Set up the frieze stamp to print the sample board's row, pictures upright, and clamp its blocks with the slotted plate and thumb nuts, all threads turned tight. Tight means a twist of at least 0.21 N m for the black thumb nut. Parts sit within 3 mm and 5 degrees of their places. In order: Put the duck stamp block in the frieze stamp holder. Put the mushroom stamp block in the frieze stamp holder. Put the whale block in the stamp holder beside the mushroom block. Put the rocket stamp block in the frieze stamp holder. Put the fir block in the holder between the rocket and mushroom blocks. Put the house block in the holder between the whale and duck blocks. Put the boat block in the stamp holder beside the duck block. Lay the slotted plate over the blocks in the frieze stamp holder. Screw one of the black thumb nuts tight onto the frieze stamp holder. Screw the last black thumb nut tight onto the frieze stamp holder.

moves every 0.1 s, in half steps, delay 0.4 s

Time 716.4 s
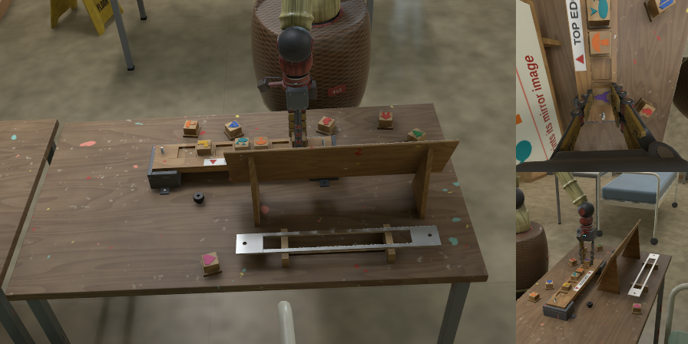C544 R509767549500600500500500600035e518622621

hold
hold
R500500503
R498504501
R498504501
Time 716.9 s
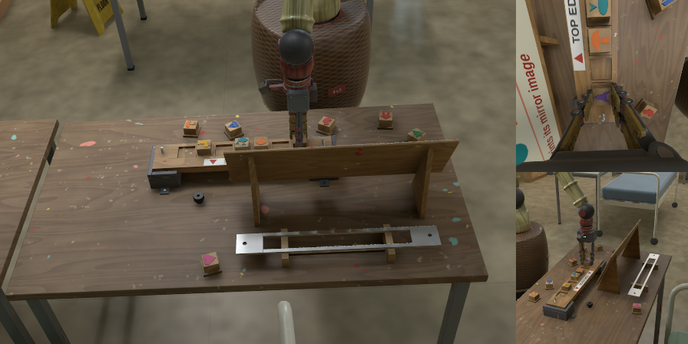C544 R509769550500600500500500600035e518623620

R500502503
hold
hold
R500500503
R500498503502500499513
hold
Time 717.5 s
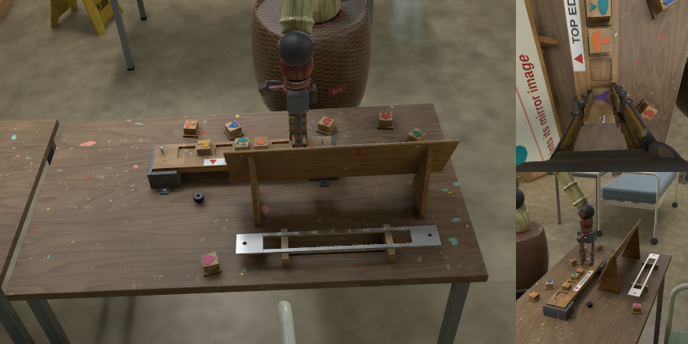C544 R509770549499600500500500600035e518623620

hold
hold
hold
hold
hold
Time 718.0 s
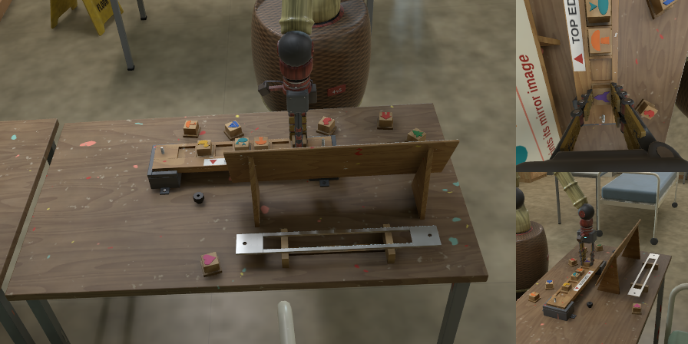C544 R509770549500600500500500600035e518623620

hold
R503472503
R510448502498498501503
R541438507499488511500
R577452516500478521507
R609478519498472531500
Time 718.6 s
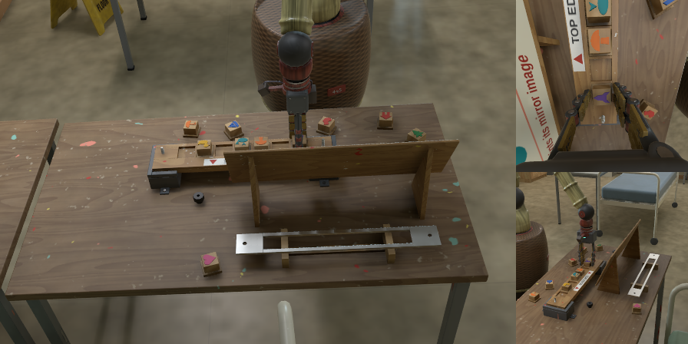C544 R509770550500600500500500600048e518623620

R623500518495468534506
R628514519493464535500
R626514518489462536500
R626512518486462536500
R625512519485462534500
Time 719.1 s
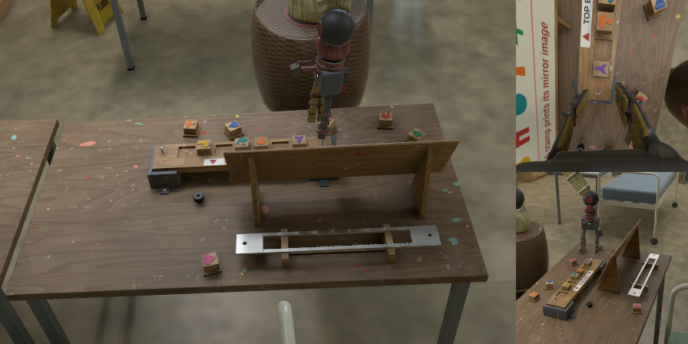C544 R526759552483599497484500599056e528617628

R625514519484464530500
R621514518484468524500
R605510515486474517500
R584510512489482512500
R553516507492488507500
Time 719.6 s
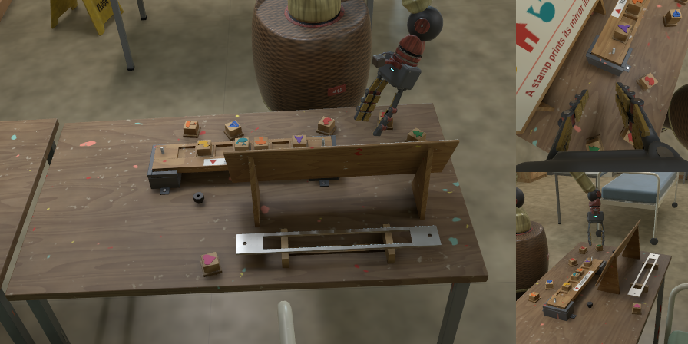C544 R560763556455586476452499588058e550623630

R528522505497494503500
R508516503498498501500
hold
Re491512508
Re488512505
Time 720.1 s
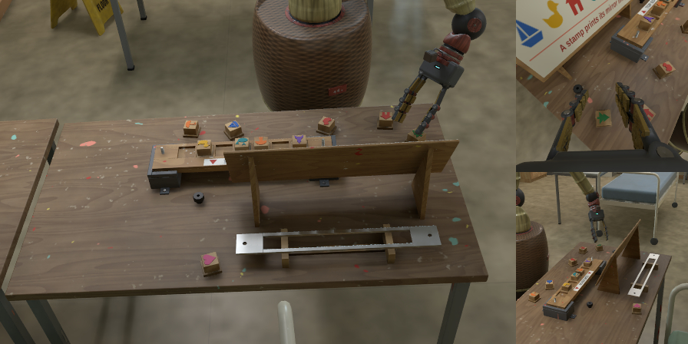C544 R583768559449576459437500577058e568632632

hold
hold
hold
hold
R496498501
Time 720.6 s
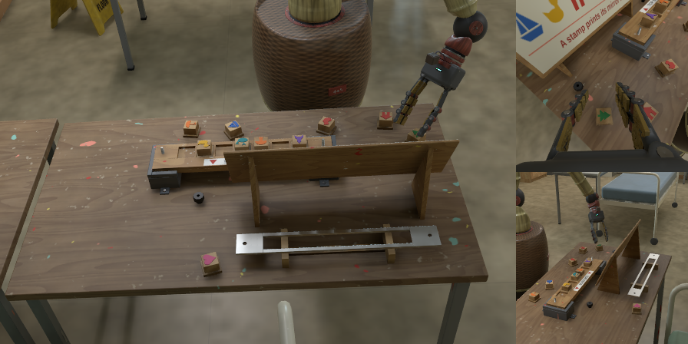C544 R584769560449576458436500577058e569635632

R493498501
hold
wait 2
R498496501
hold
hold
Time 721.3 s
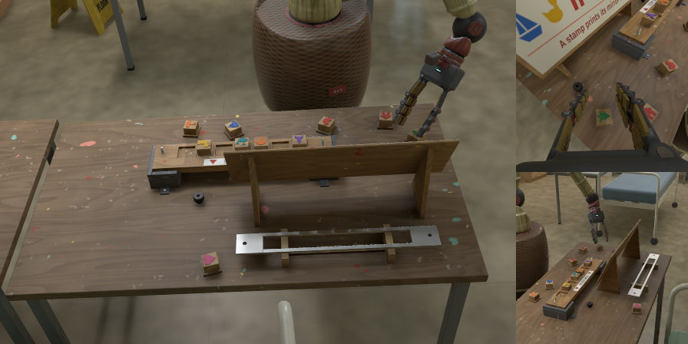C544 R584770559449576459437500577058e569635632

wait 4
R506504510500498500500
R518514521
R526524530
R529528531
R522532523
R512532514502498499484
R502526506
R498518501
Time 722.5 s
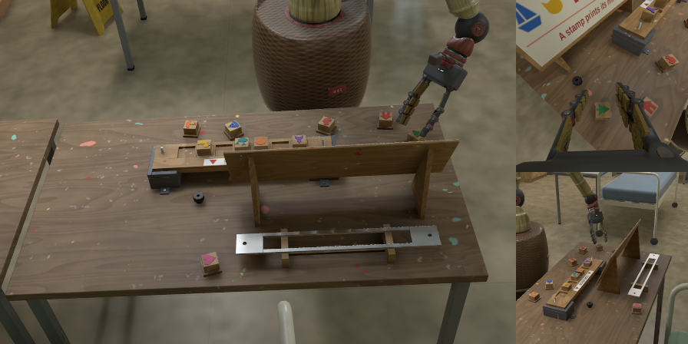C544 R587773563449576458436500577058e572637633

R498508501
R497502503499500498500
hold
R497496503500500500483
hold
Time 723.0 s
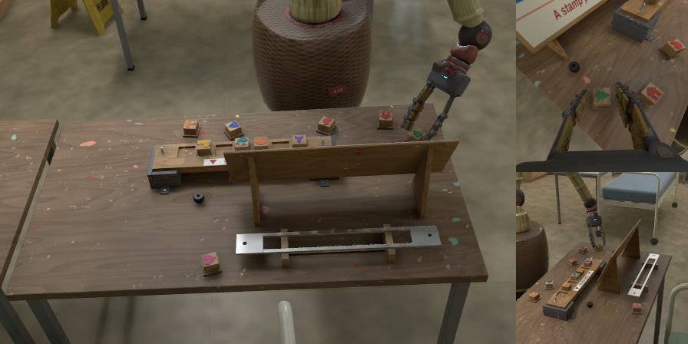C544 R591781566450576458435499576053e577642632

hold
hold
hold
hold
hold
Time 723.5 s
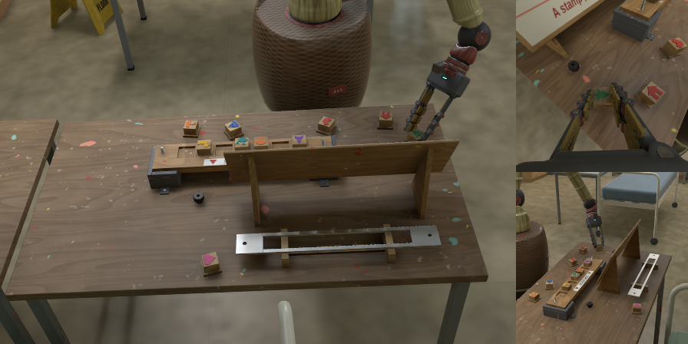C544 R591781566450576458435500576036e577643632

hold
R494474500500504500500
R483452499500514500500e486480502
R449442493500540497500e476480484
R414448489502568496500e468486459
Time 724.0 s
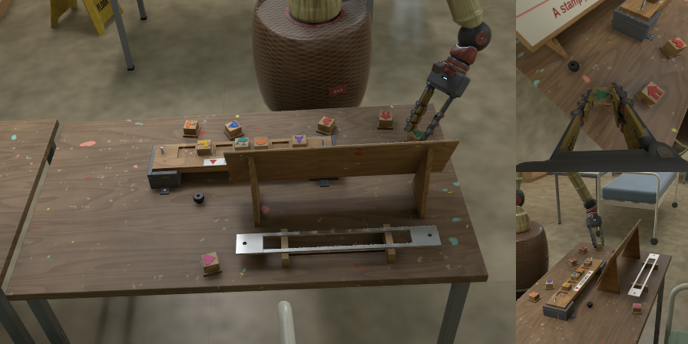C544 R591781566450576458435500576035e577643632

R400458485504584489500
R402468487506588482500
R411472489502586472500
R420474493497584466500
R425476493491582462500
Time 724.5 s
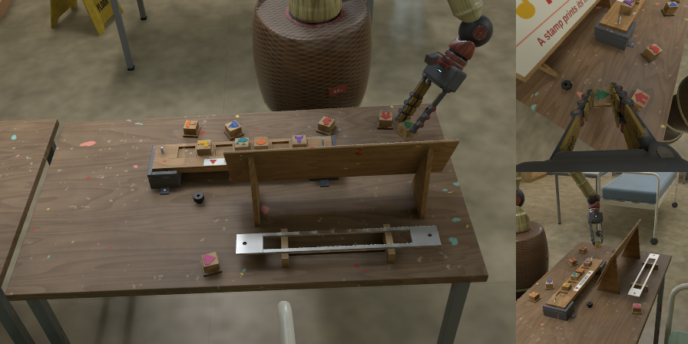C544 R582771565442577473458501591035e571638629

R430476492486582462500
R434476488479582463500
R434478488474580467500
R434478488473582475500
R434478488474584482500
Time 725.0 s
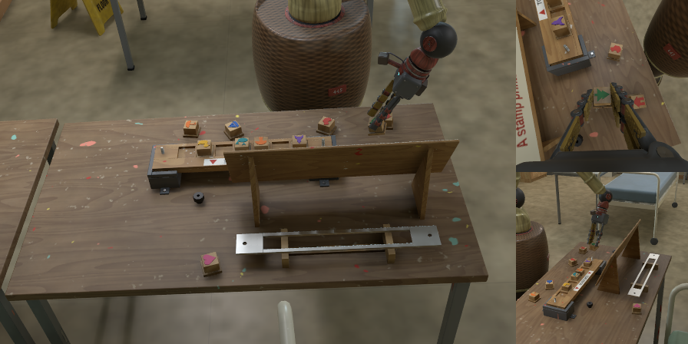C544 R558765562465593515540500592035e546628622

R431478488479586491500
R429478488486588496500
R429476488501588502500
R430476489517586501500
R431478491530584495500
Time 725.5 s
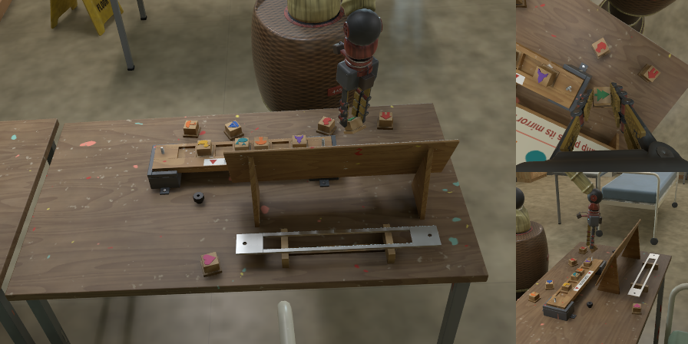C544 R540759558499600505592499538035e530620634

R431478491538582489500
R431476491538578480500
R433476492537576473500
R430474492534576468500
R428476490528578465500
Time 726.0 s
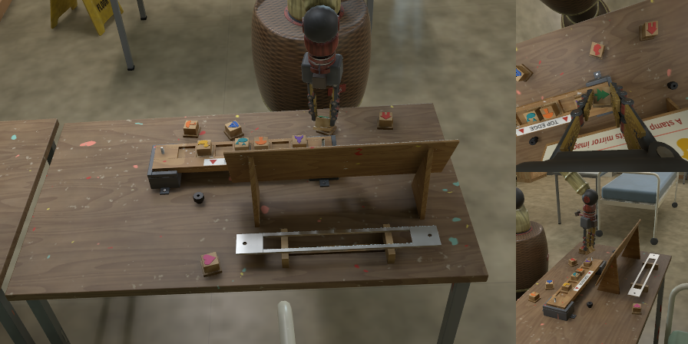C544 R524754556505599512595499468035e523620629

R430490489520580465500
R437512488512580468500
R457540493506568479500
R476560497501550492500
R494560500499526498500
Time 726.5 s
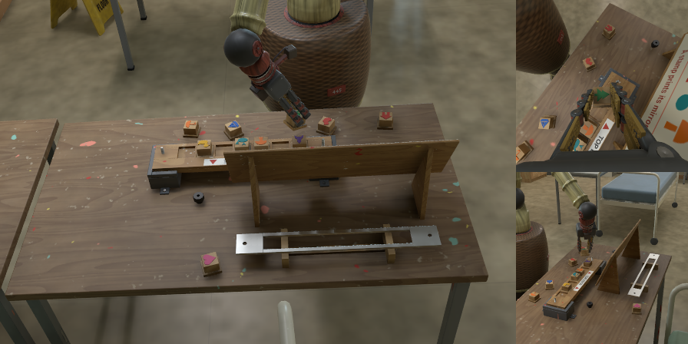C544 R505749552544586525550500414035e504627615

R501546502
R503526503
hold
R501496504498500501500
hold
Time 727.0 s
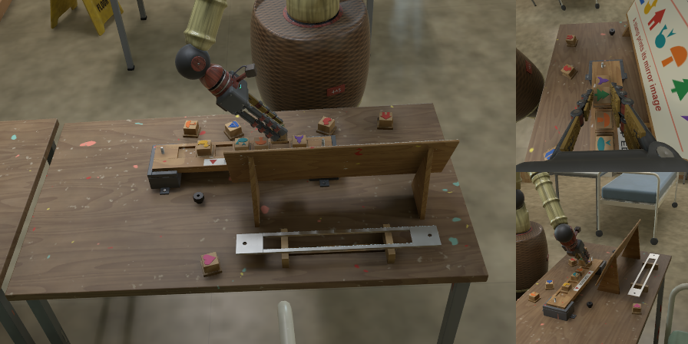C544 R494759550566575500500500400035e489634615

hold
R501498502
hold
hold
hold
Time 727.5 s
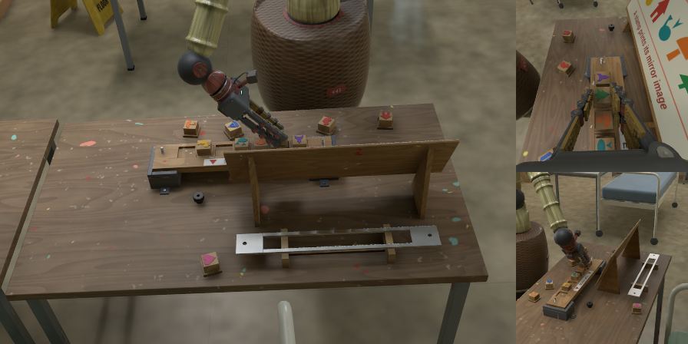C544 R495763550565576500500500400035e489636614

hold
hold
R503496503
R505494503
hold
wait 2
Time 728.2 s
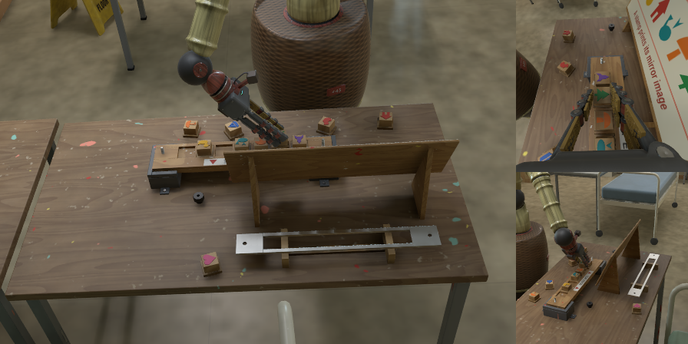C544 R495763550565576500500500400035e489636614

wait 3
R501502502
R500508500
R500510500
R500508500
R501506502
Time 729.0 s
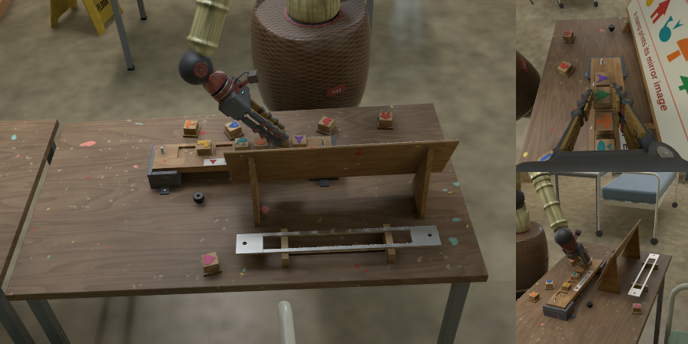C544 R495763550565576500500500400035e489636614

R503504503
R503504503
R503506503
hold
hold
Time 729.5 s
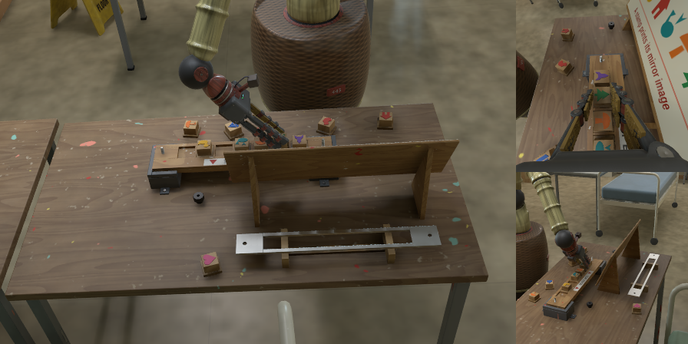C544 R495766550565576500500500400035e488638612

hold
R501500504
R500504503
R500506503
hold
hold
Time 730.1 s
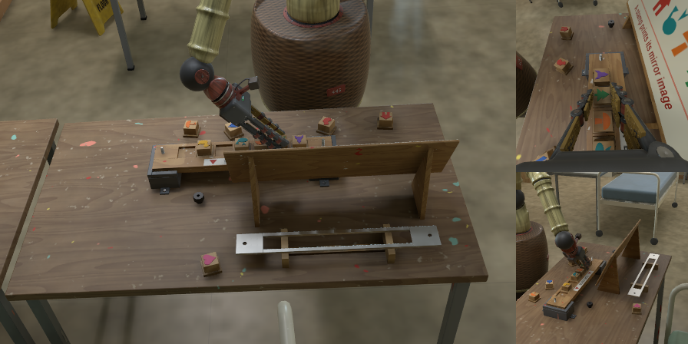C544 R495767550565576500500500400035e488638612

R501500502
R501498502501500502513
hold
hold
hold
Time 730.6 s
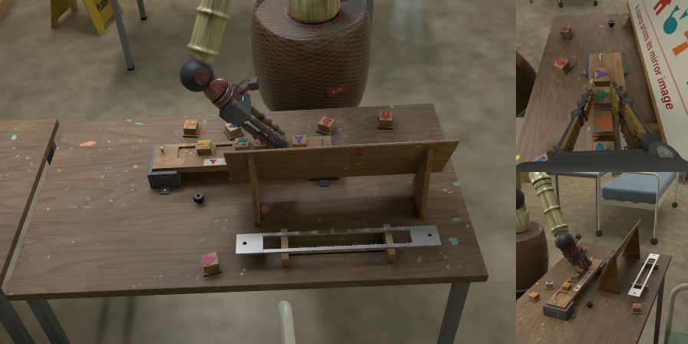C544 R495768550565576500500500400035e488639612

hold
hold
hold
hold
hold
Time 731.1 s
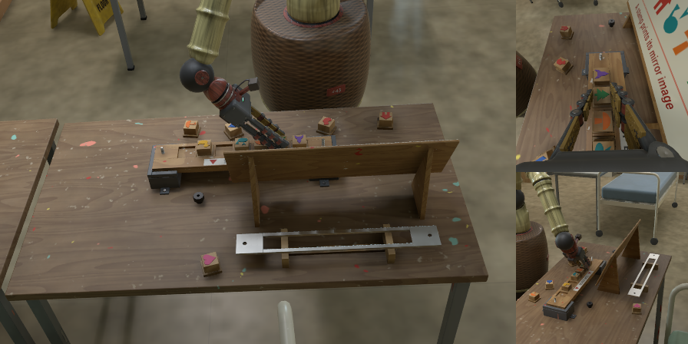C544 R495768550565576500500500400039e488639612

hold
R500470503
R505444506500500500503
R529422515500502500500
R559422528500504500506
R592452539
R614492550500504500509
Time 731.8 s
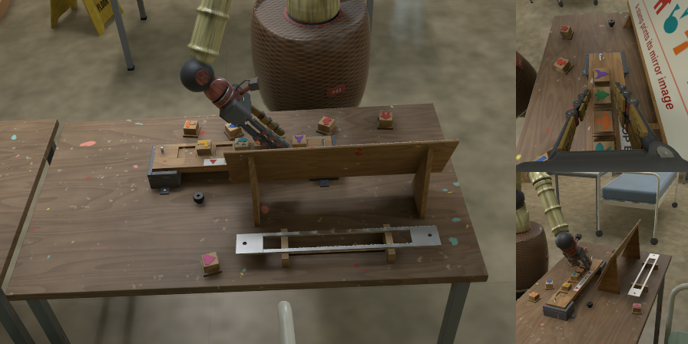C544 R495766550565576500500500400048e488638612

R624520555502504499500
R622522553500506500500
R622522556500506500500
R622522556500506500500
R622522556
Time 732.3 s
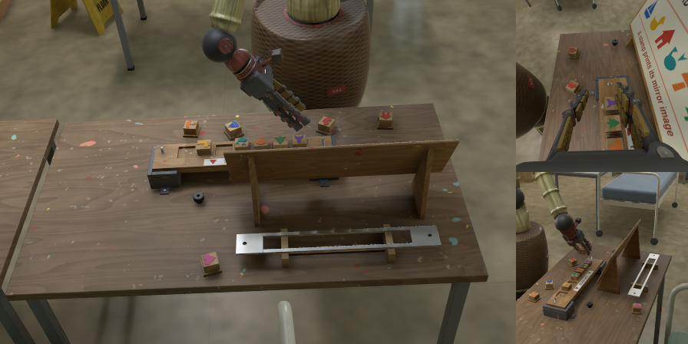C544 R513754557564577498497500400057e501625623

R622522556500504500500
R621522554500506500500
R617520553
R603518546
R585516538500502497500
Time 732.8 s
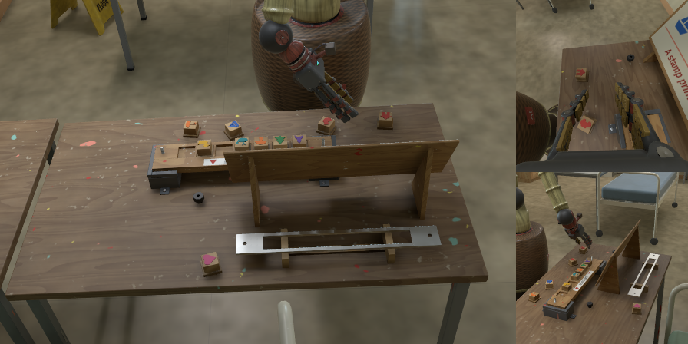C544 R545760571563577495492500400057e515621632

R555520524
R529524515499502498500
R510516505
R501504502
hold
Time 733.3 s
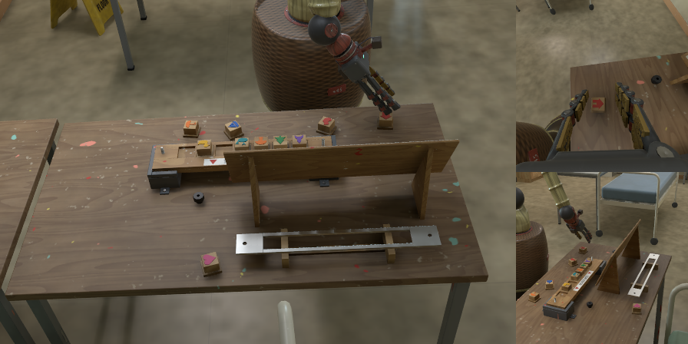C544 R573766583562578493489500401057e527621638

hold
hold
Re496524530
R497498500
hold
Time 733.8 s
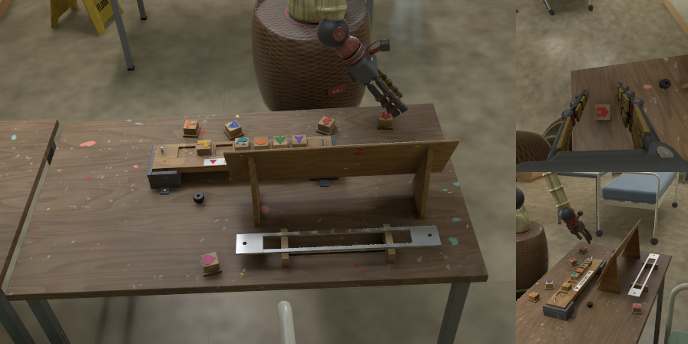C544 R577770585563578493488500401057e529623638

Re499514511
R497498500
hold
hold
hold
hold
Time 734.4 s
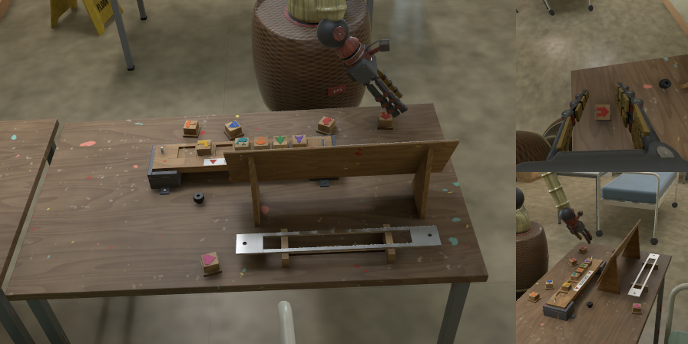C544 R577770584563577493488500401057e528625640

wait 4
R481512506500502500500
R465526509500506500500
R464538510
R471540506500504500485
R483538504
R493530504
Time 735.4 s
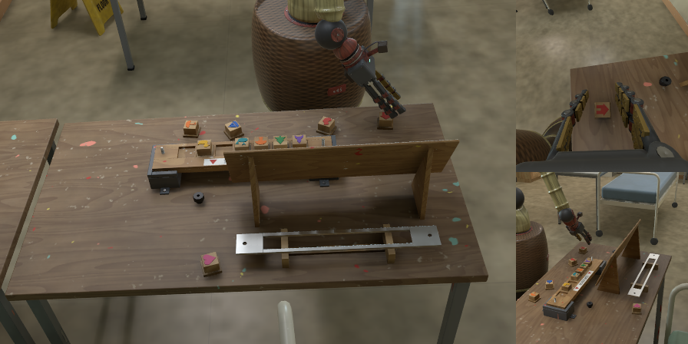C544 R575772585563578492487500401057e528626641

R498514501e500510484
R500502503e501502492
Re502498496
R500498503500500500482
hold
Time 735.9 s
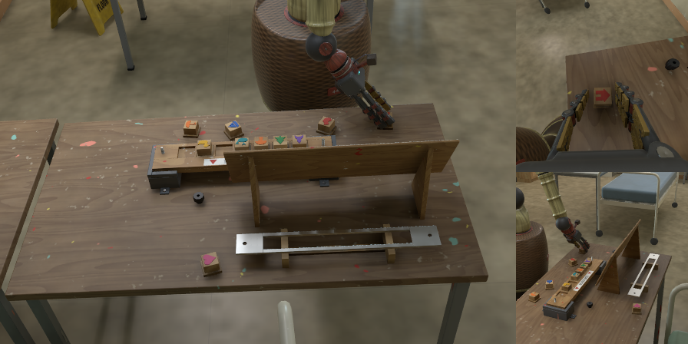C544 R570781586563577491485500401053e526632636

R498498501
hold
hold
hold
hold
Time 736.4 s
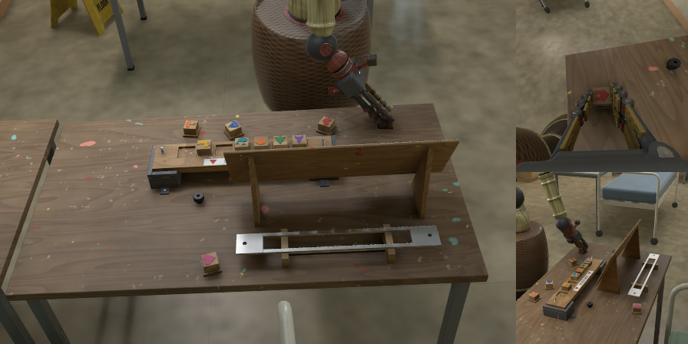C544 R570781586563577491485500401035e526632635

hold
R496476501
R487454498
R453444485
R418450475500498500500
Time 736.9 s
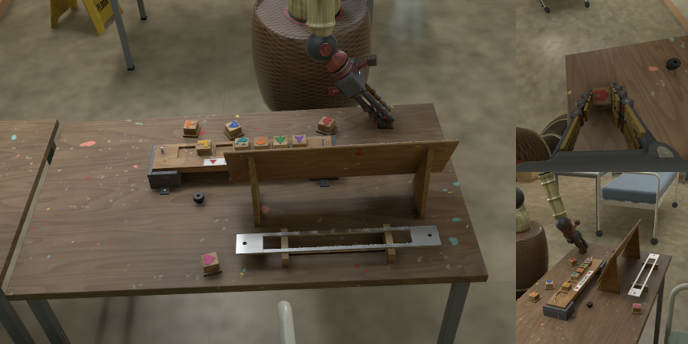C544 R570781586563577491485500401035e526632635

R392458466502496499500
R382466461502496499500
R378468460500496500500
R378468463500494503500
R379466464500494503500
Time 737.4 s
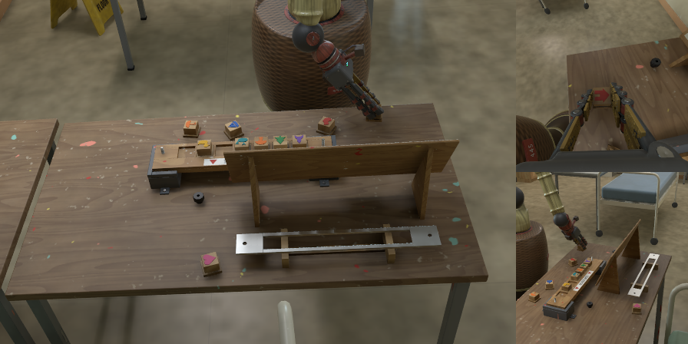C544 R558771583563577490486500401035e522626638

R381468463501494502500e451508474
R380468461e448512476
R380468461500494500500e447514475
R378466463498494501500
R381468463500494503500
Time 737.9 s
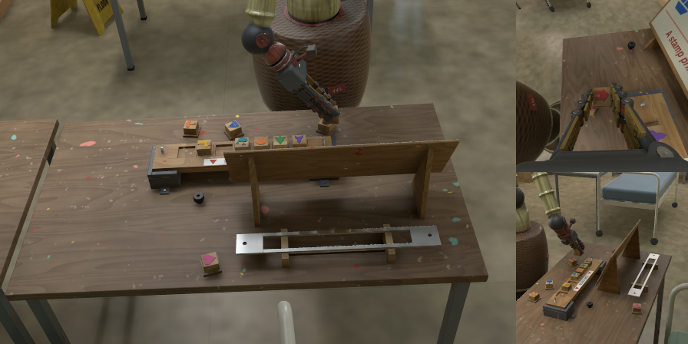C544 R527763573563577493490500401035e509623632

R381466463501494502500
R382466464500494500500
R381466463
R382470464498496501500
R386486466498496501500
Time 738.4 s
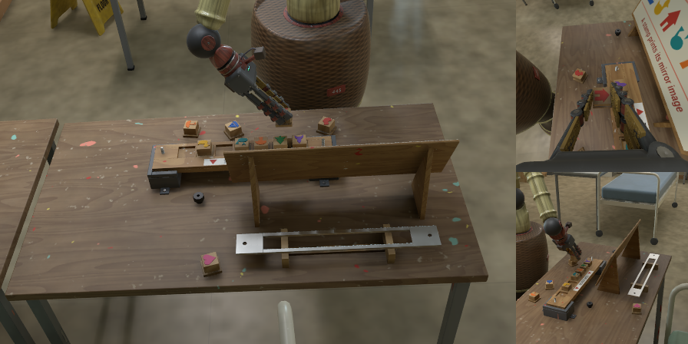C544 R495755562563577497494500400035e495626626

R397508470500496500500
R432540479500496500500
R465562490
R493560498
R501542502
